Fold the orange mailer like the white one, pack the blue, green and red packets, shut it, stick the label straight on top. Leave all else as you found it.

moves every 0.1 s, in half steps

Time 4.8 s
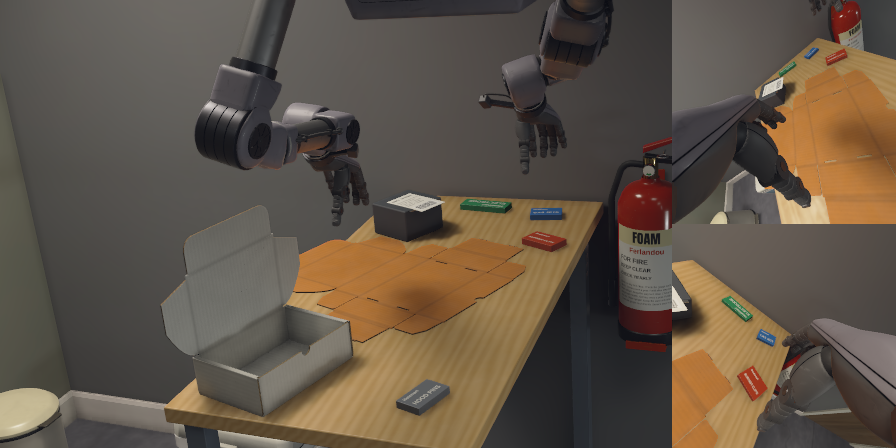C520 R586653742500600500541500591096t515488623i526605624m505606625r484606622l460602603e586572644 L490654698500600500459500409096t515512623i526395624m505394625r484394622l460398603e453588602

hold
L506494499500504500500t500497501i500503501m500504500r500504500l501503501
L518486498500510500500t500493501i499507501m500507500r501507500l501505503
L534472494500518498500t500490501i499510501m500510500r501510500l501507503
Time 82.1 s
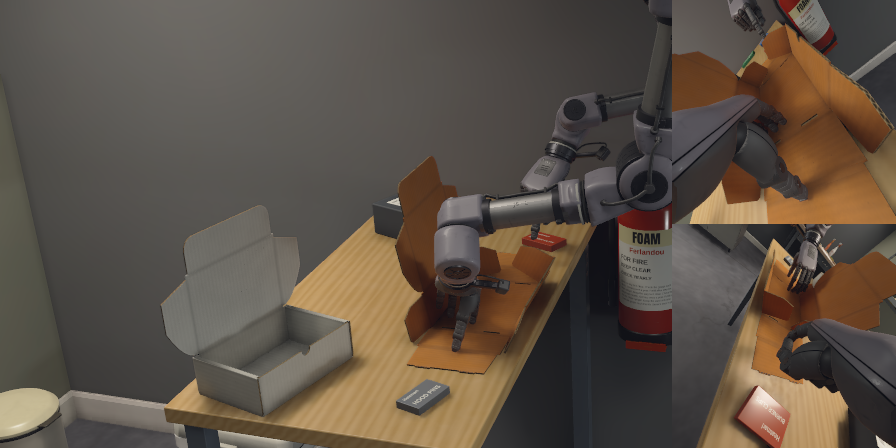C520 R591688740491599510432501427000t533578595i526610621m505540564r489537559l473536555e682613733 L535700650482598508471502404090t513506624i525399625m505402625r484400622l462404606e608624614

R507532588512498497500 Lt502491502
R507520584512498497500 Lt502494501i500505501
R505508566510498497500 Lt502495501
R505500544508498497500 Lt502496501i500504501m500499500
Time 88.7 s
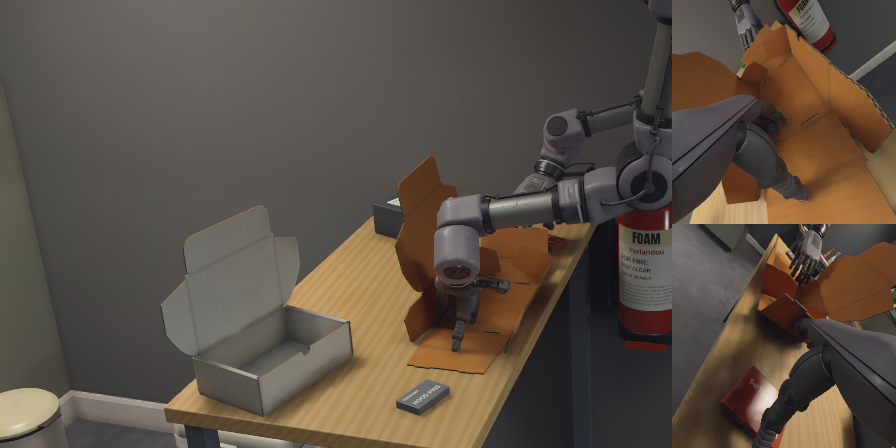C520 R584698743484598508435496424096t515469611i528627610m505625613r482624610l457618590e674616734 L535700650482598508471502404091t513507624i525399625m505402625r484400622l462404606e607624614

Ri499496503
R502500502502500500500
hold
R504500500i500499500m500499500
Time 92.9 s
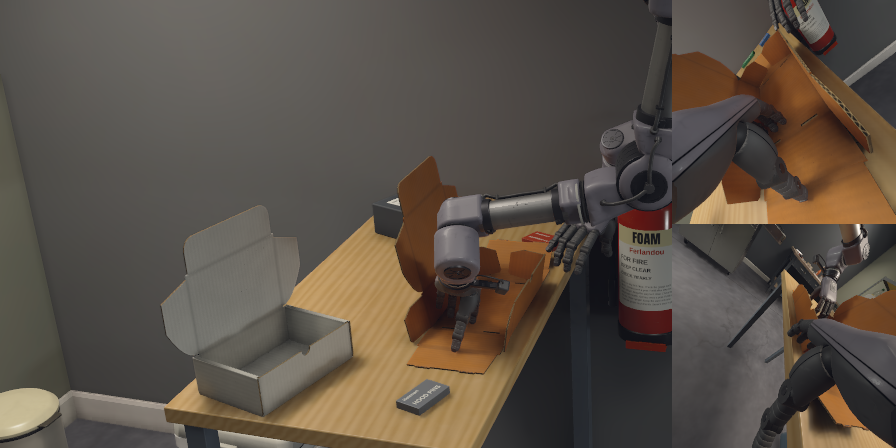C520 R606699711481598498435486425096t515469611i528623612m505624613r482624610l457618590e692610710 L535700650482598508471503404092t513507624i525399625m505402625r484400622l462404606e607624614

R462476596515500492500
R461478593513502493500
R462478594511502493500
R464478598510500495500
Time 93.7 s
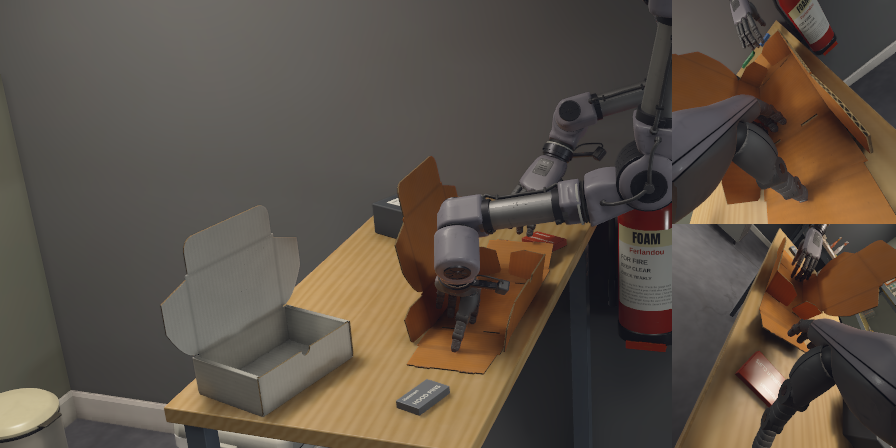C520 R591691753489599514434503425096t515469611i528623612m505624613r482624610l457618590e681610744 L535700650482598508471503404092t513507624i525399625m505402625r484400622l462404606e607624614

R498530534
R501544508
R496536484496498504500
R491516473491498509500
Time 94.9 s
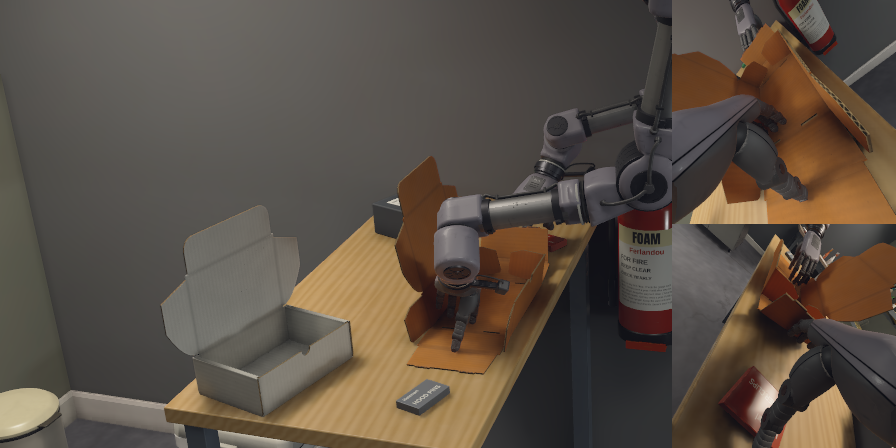C520 R584698743484598508435496424096t515469611i528624612m505624613r482624610l457618590e674616734 L535700650482598508471502404092t513507624i526398625m505402625r484400622l462404606e607624614

hold
hold
R501494490496500502500t500500502i500497502m500499501r500499501l500499501 Lt502496501
R498488480493498507500t500504505i499493505m500495504r500496504l501496504
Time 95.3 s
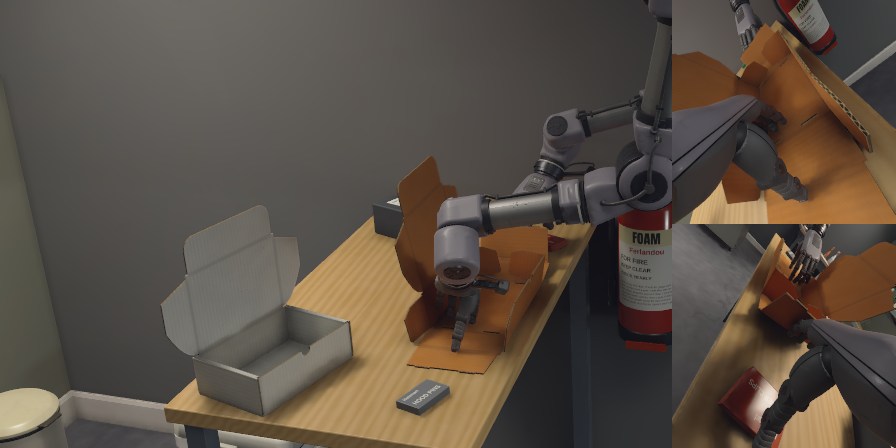C520 R583697742484598507435495424096t515469612i528623613m505624614r482624610l457618590e674616734 L535700650482598508471503404092t513507624i525399625m505402625r484400622l462404606e607624614

R498486478493498507500t500508506i499491507m500492506r501493506l502493506
R498486478493498507500t500511506i499490507m500491507r501490507l502491507
R496484478491498509500t500509505i499489507m500491506r501489507l502491507
R496484478489496509500i499489505m500491504r501489506l502491507
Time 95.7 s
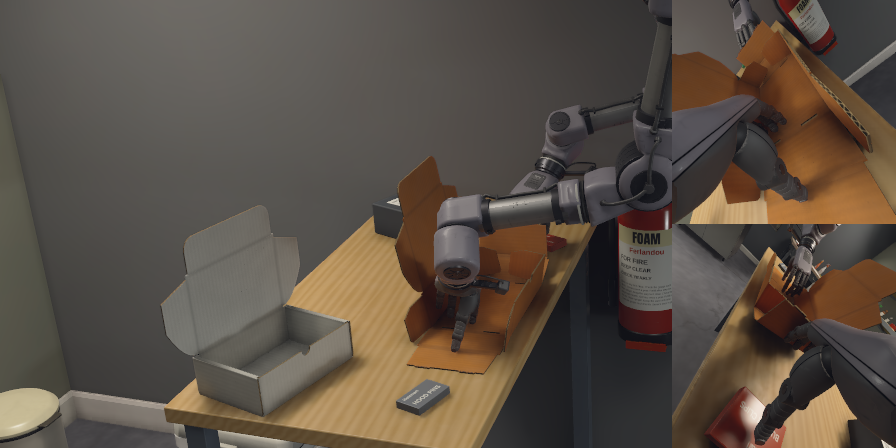C520 R582694737477597501437486424096t515480620i527611622m505610623r483613618l459608599e675616734 L535700650482598508471503404092t513507624i525399625m505402625r484400622l462404606e607624614

R498484478489496507500t500503501i499489504m500492502r501489504l502491506 Lt502497501
R496484478489496507500t500502500i499490502m500492501r501489502l502491505
R496484478489496507500t500502501i499493501m500494500r501490500l502492504
R494484479489496509500t500505502i500495500m500495500r500496500 Lt502495501
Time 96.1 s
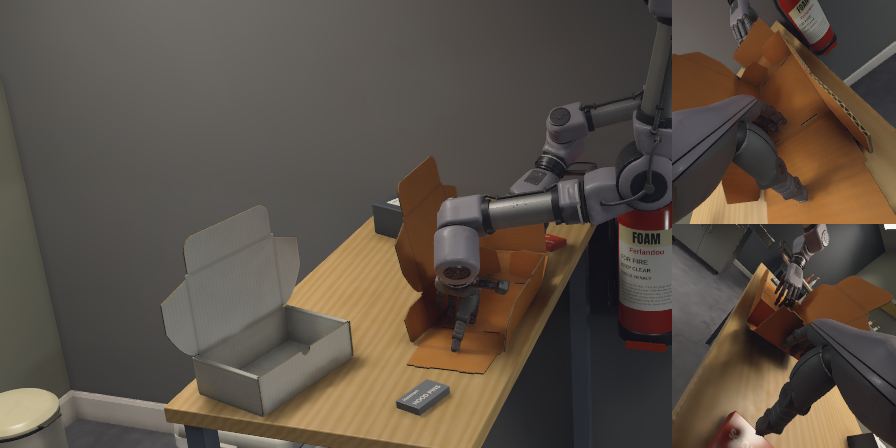C520 R580690732472596492440476424096t515484621i525597626m505597625r485599622l461597606e676615735 L535700650482598508471503404092t513507624i525399625m505402625r484400622l462404606e607624614

R496484478491496507500t500508503i500496500m500497500r500496500 Lt502494501i500504500
R496486478491496507500t500510503m500498500r500496500 Li500504501
R496486476488496505500t499510502l500499501
R496488478488496505500 Lt502495501
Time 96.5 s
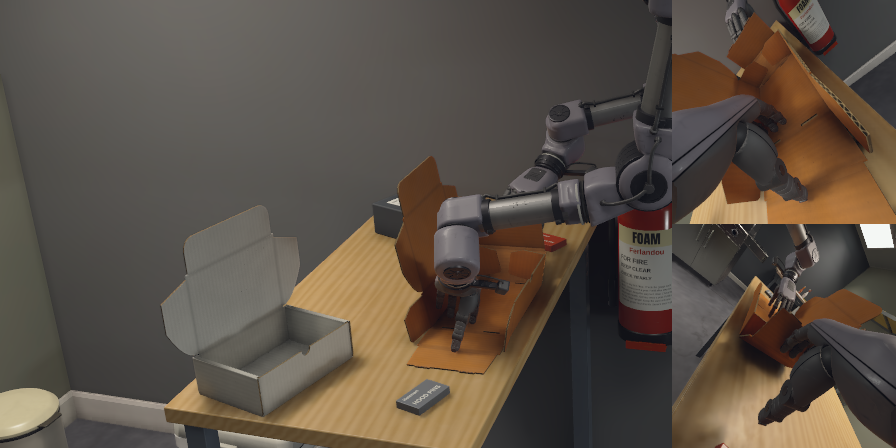C520 R578686727467593484443467425083t515494625i525592626m505593625r485594622l462594607e676615735 L535700650482598508471503404092t513507624i525399625m505402625r484400622l462404606e607624614

R494490479490494503500t500504500 Lt502496501i500504501
R494492477490494503500t500502500 Li500503500
R494492477490494503500t500499500i500501500m500499500l500501500 Lt502497501
R496494478490494501500t500506501i500498500m500498500
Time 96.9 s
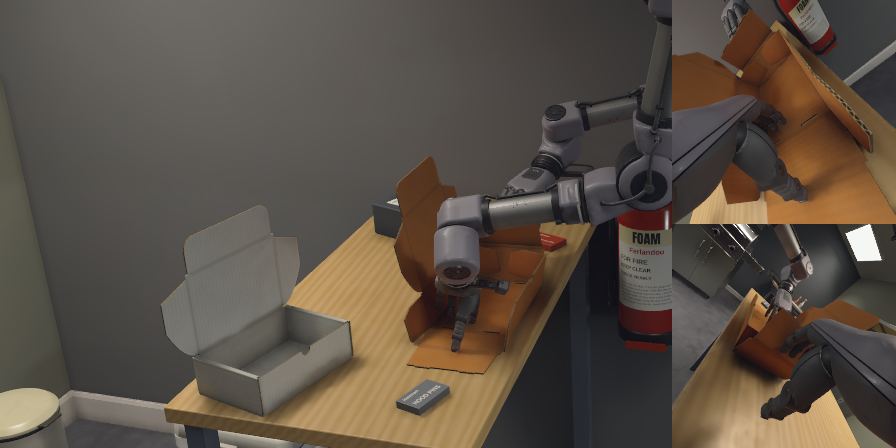C520 R576684722465591476447460425079t515498625i524591626m505593625r485593622l462592608e674616734 L535700650482598508471503404092t513507624i526399625m505402625r484400622l462404606e607624614

R492496481490494501500t500513501i500495500m500496500
R492498483492496503500t501517501i500494500m500496500
R494498483492496503500t500496499i501507499m500502500 Lt502497501
R494500483492496501500i501511499
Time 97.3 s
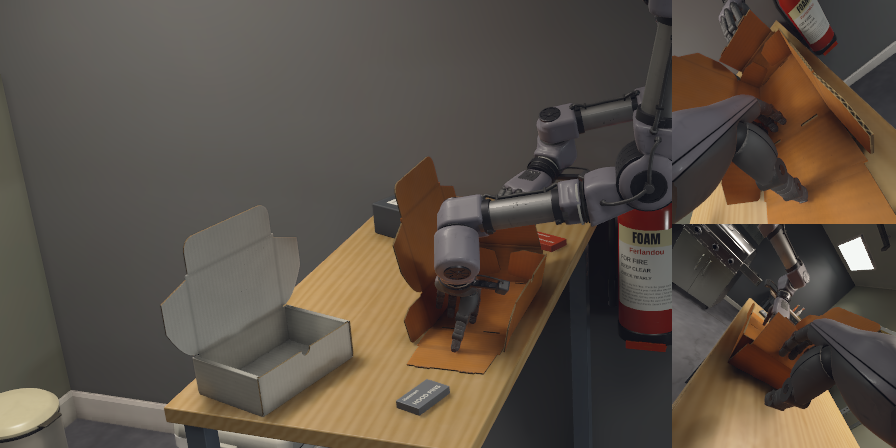C520 R574683717465588469451454426062t515511626i524585626m505590625r485593622l462593608e671618733 L535700650482598508471503404092t513508624i525399624m505402625r484400622l462404606e607624614

R497500490494496501500i501512499
Rt500496499i501508499
hold
hold
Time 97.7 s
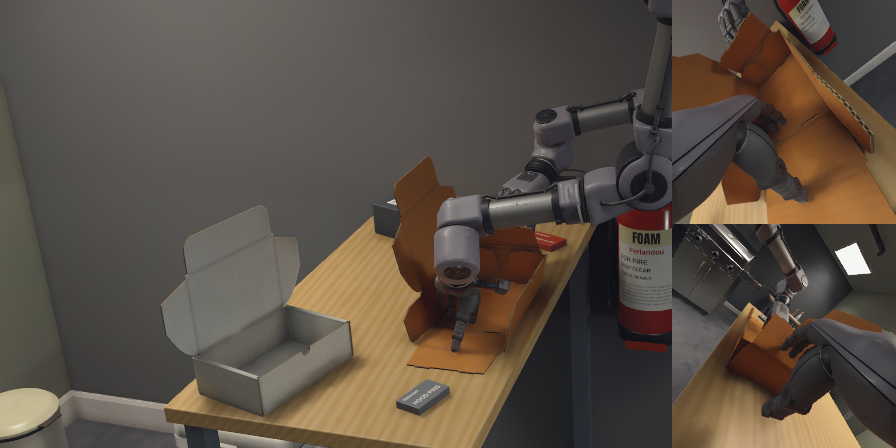C520 R573683716465587466452452426079t515500625i525596625m505593625r485593622l462593608e669618733 L535700650482598508471503404092t513508624i525399624m505402625r484400622l462404606e607624614

R499502492498498498500t500501500i500499500m500498500r500498500
R494500485494496499500t500504500i499493500m500495500r500495500l501497501
R494500483492496499500t500508500i499490501m500492500r501492500l501494502
R495502486492496499500t500510500i499489500m500490500r501490500l502492501
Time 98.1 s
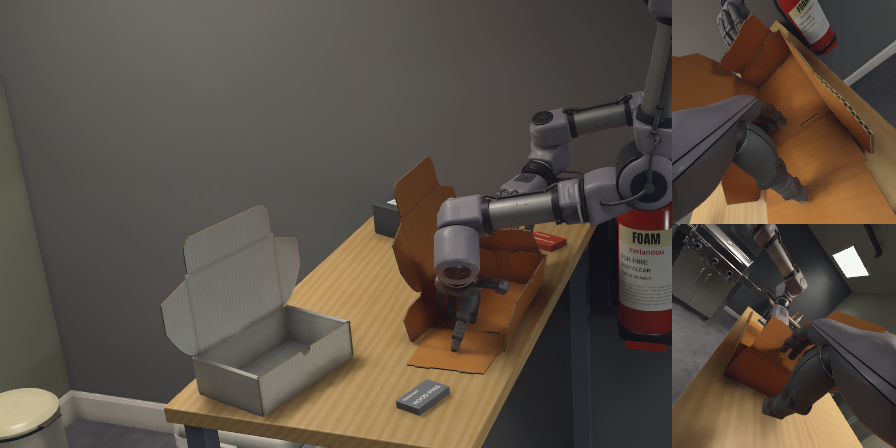C520 R571683713466586462454449427070t515504624i524590625m505588625r486588622l463590609e667619731 L535700650482598508471503404092t513508624i525399624m505402625r484400622l462404606e607624614

R495506486492496499500t500511500i499488500m500489500r501490500l502491501
R494504485492496497500t500511500i499488500m500489500r501490500l502491500
R496504484493496495500t500510500i499489500m500495500l502491500
R499506486493498495500t500508500i500495500m500495500r500495500l501496500
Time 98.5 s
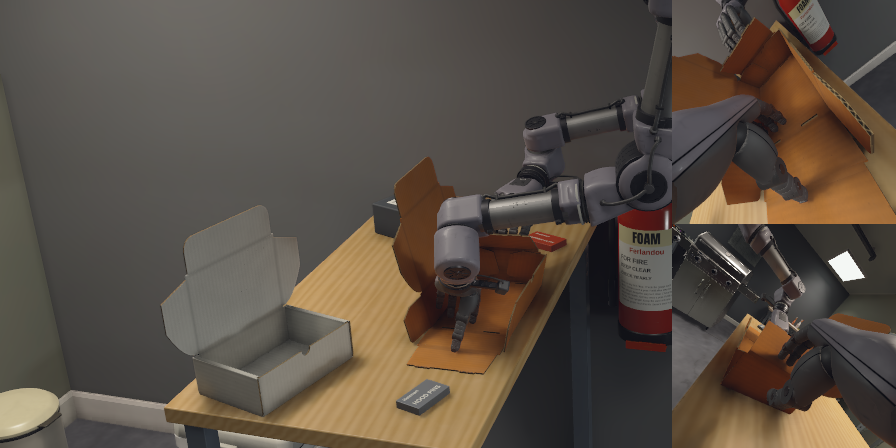C520 R570683709469584455455445429043t515518625i523576625m505575625r487576622l466577610e663621730 L535700650482598508471503404092t513508624i525399624m505402625r484400622l462404606e607623614

R499508488495498494500t500502500i500495500m500496500r500496500l501496500
R499508490495496492500t500499500i500499500m500499500l501497500
R499508488495496492500t500506499i500496500m500498500r500498500
R501510488495498492500t501514497i499492499m500496499
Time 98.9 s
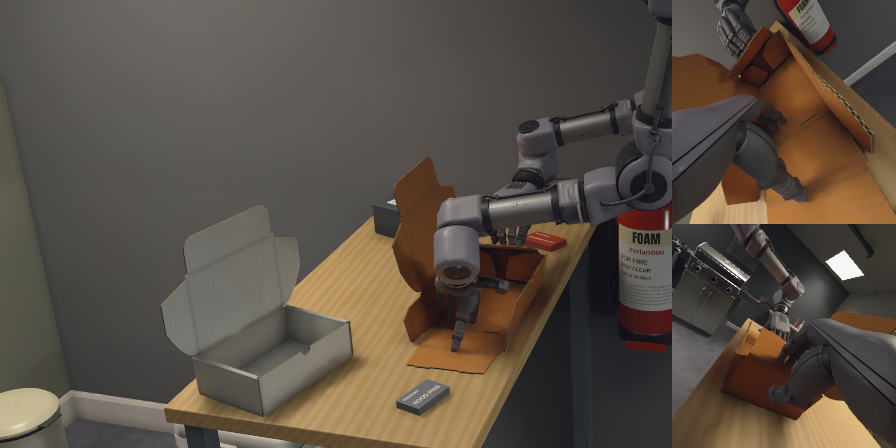C520 R568684707473583451454444431036t515521624i523572625m505572625r487572622l467573610e659622729 L535700650482598508471503404093t513508624i525399624m505402625r484400622l462404606e607624614

R501510490497500492500t501518496i499490498m500495499
R503512492499500490500t500496501i500501500m500501501
R503512492499498490500i500504501
R503514490499498490500m500503502
